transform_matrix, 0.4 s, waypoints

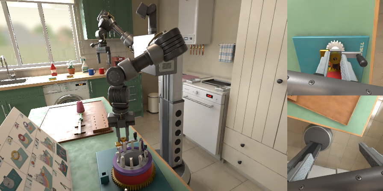R 371 -228 347, 0 0 -100, 50 -87 0, 110. L 476 489 78, 0 0 -100, -95 33 0, 25. Base. Camera 653 1111 482, -40 -87 -31, -90 43 -4
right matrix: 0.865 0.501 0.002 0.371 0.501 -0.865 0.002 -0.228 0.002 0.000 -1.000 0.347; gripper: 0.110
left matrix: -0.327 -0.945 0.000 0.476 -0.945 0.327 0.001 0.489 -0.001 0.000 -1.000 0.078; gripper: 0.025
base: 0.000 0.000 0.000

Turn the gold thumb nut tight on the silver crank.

right matrix: 0.865 0.501 0.002 0.372 0.501 -0.865 0.002 -0.228 0.003 0.000 -1.000 0.347
left matrix: -0.327 -0.945 0.001 0.476 -0.945 0.327 0.000 0.489 -0.001 0.000 -1.000 0.078; gripper: 0.040
